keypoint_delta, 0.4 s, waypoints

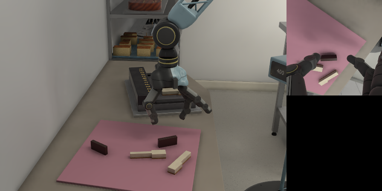R 82 513 1052, 4 100 2, 96 -4 27, 73, tips 0 -51 176, 30 122 159, 0 46 178, -30 125 157. Base. Camera 610, 0 39 92, 100 0 0

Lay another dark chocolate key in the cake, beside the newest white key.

R495520464500500498499501501t500500500i500503497m500501500r500500500 B500500500
